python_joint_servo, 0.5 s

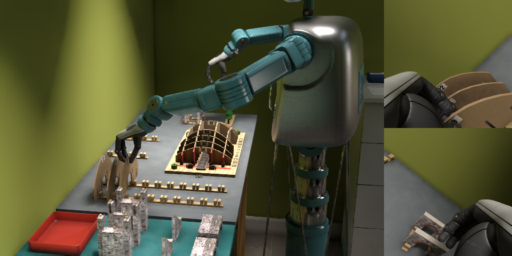R joints 73 73 -77 111 55 -57 46, 501 -358 194, 0 0 -100, 100 1 0, 26, tips 15 27 124, 24 67 126, 7 67 126. L joints 63 70 -78 88 48 -39 49, 540 460 111, 7 1 -100, -98 -19 -7, 0, tips 15 -38 124, 24 -52 126, 7 -53 125. Torso joints 368. Base. Camera -295 2091 817, 33 -89 -31, -94 -35 0
right.servo_j([1.270, 1.269, -1.341, 1.932, 0.969, -0.991, 0.800])
right.gripper.move(0.026)
right.move_thumb(0.015, 0.027, 0.124)
right.move_index(0.024, 0.067, 0.126)
right.move_middle(0.007, 0.067, 0.126)
left.servo_j([1.092, 1.215, -1.361, 1.542, 0.831, -0.676, 0.860])
left.gripper.move(0.000)
left.move_thumb(0.015, -0.038, 0.124)
left.move_index(0.024, -0.052, 0.126)
left.move_middle(0.007, -0.053, 0.125)
torso.move(0.368)
base.move(0.000, 0.000, 0.000)

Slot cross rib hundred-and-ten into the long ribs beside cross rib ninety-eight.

right.move_thumb(0.015, 0.026, 0.124)
right.move_middle(0.007, 0.067, 0.125)
left.servo_j([1.151, 1.262, -1.326, 1.799, 0.921, -0.770, 0.709])
left.move_thumb(0.016, -0.048, 0.121)
left.move_index(0.023, -0.047, 0.124)
left.move_middle(0.006, -0.048, 0.123)
